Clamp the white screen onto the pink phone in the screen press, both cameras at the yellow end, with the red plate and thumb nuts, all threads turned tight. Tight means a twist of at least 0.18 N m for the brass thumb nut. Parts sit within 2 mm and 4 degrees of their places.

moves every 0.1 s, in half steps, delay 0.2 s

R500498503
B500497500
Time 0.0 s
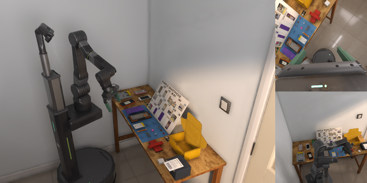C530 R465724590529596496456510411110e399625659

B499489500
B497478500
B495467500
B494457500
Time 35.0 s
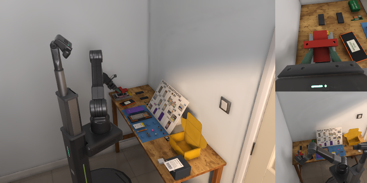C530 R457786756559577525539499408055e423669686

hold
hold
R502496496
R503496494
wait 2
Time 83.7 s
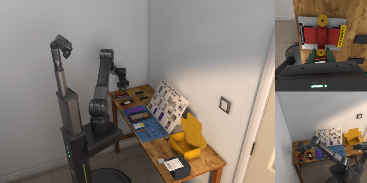C530 R467789747500600500580500560034e444667684

R500498497500388500500
R500498497500388500500
R499498499500386500500
R499498499500386500500
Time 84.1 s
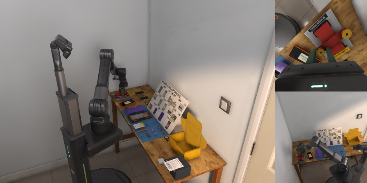C530 R468789747500600500499500600034e444667684

R500498497500388500500
R500498497500388500500
R500498497500386500500
R500498497500386500500
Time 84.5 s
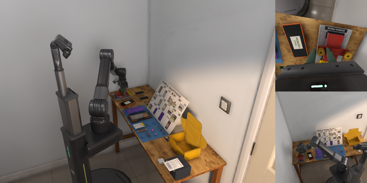C530 R467790747500600500425500566034e444666684

R500498497500388500500
R500498497500388500500
R499498499500386500500
R499498499500386500500
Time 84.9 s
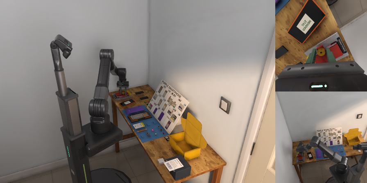C530 R467790747500600500400500499034e444666684

R500498497500388500500
R500498497500388500500
R500498497500386500500
R500498497500386500500
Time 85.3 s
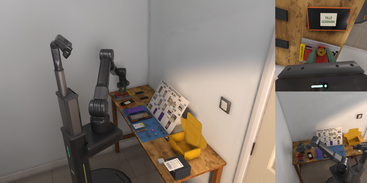C530 R467790747500600500442500419034e444667684

R500498497500388500500
R500498497500388500485
R500498497500388500500
R500498497500402500500
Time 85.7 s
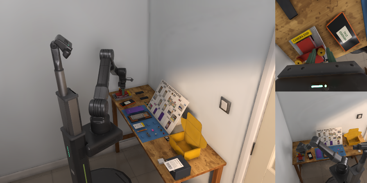C530 R467790747500600500511500401034e444667684

R499498499501480499500
R499498499503564500500
R499498499501604501500
R499498499500612500500
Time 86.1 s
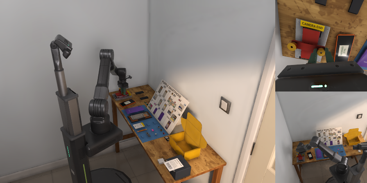C530 R468790747501600500556500417026e444666684

R499498499500614500500
R499498499500614500500
R499498499500612500500
R499498499500612500500
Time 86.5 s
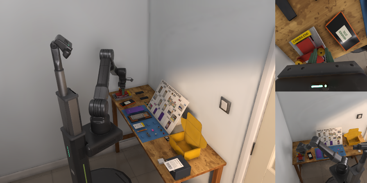C530 R468790747500600500487500401026e444667684

R499498499500614500500
R500498500500614500500
R500498500501614499500
R500498500501612499500
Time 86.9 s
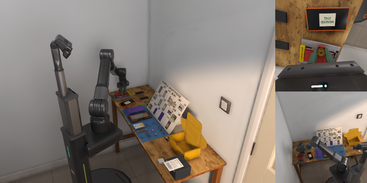C530 R467790747500600499412500452026e444667684

R500498500501612499500
R500498500501614499500
R500498500501614499500
R500498500501612499500
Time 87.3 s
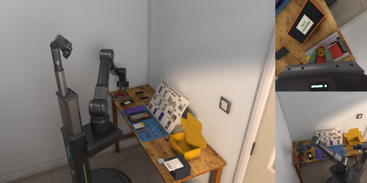C530 R467790747500600499406500533026e444667684

R500498500501612499500
R500498500501614499500
R501498499500614500500
R501498499501614501500
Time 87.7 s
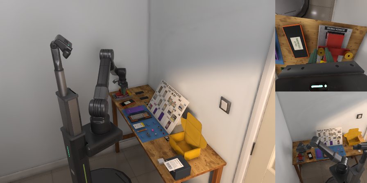C530 R467790747500600500451500587026e444667684

R501498499501612499500
R501498499501612499500
R501498499501614499500
R500498497501614499510
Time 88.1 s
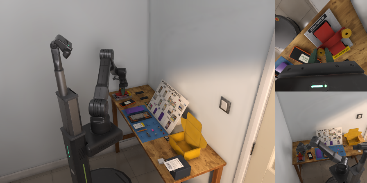C530 R467790747500600500533500595026e444667684

R500498497501614499508
R500496497501606499500
R500496497501566499500
R500496497501524499500
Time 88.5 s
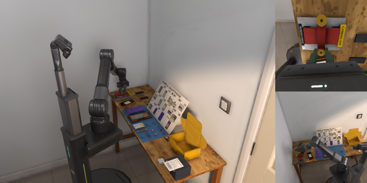C530 R467790747500600500592500539026e444667684

hold
R500498500500500500500
hold
R500500497
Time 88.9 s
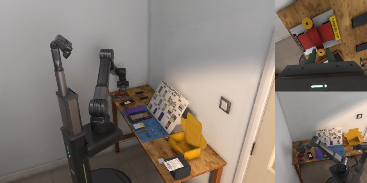C530 R467789747500600500600500510034e444666684

hold
hold
hold
R500498497500454500500
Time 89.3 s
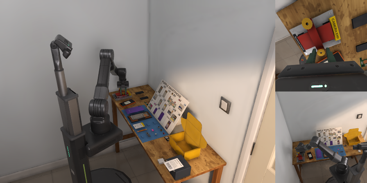C530 R467790747500600500599500510034e444667684

R500498497500406500500
R499498499500388500500
R499498499500388500500
R500498497500388500500
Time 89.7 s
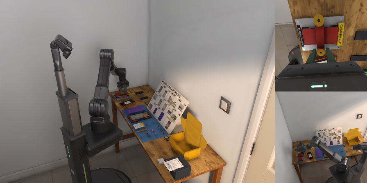C530 R467790747500600500580500560034e444667684

R500498497500386500500
R500496497500386500500
R500496497500386500500
R500498497500388500500
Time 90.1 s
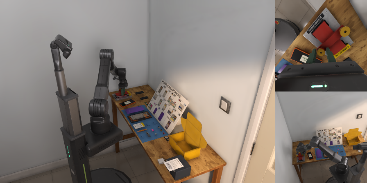C530 R467790747501600500519500598034e444667684

R500498500500388500500
R499498499500388500500
R500498497500386500500
R500498497500386500500
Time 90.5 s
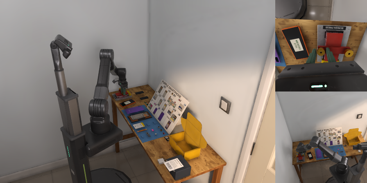C530 R467790747500600500440500580034e444666684

R500498497500388500500
R500498497500388500500
R500498497500386500500
R500498497500386500500
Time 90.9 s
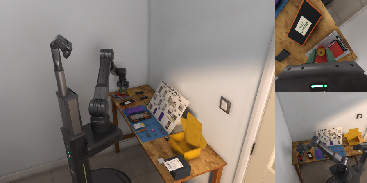C530 R467790747500600500400500510034e444666684

R500498497500388500500
R500498497500388500500
R499498499500386500500
R499498499500386500500
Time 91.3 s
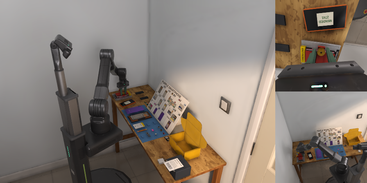C530 R467790747500600500426500433034e444666684

R500498497500388500485
R500498497501388499500
R500498497501402499500
R500498497500480500500
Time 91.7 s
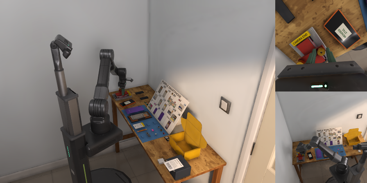C530 R467790747500600500511500401034e444667684

R500498497500564500500
R501498499500604500500
R499498499500612500500
R499498499500614500500
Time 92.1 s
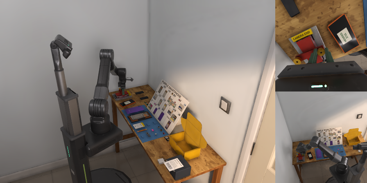C530 R467790747500600500498500400025e444667684

R499498499500614500500
R500498497500614500500
R501498499500612500500
R501498499500612500500
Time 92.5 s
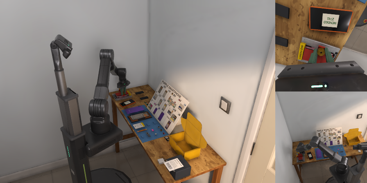C530 R467790747500600500424500435025e444667684

R500498497500614500500
R499498499500614500500
R499498499500614500500
R499498499500612500500
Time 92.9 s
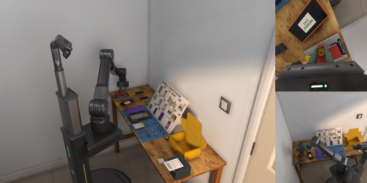C530 R467790747500600500401500513025e444667684

R500498497500612500500
R500498497500614500500
R500498497500614500500
R500496497500612500500
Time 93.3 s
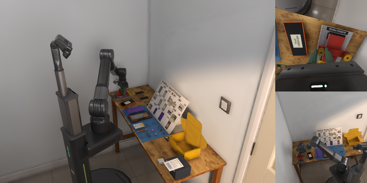C530 R467790747500600500443500582025e444667684

R499496499500612500500
R499496499500614500500
R499496499500614500500
R499496499500614500500
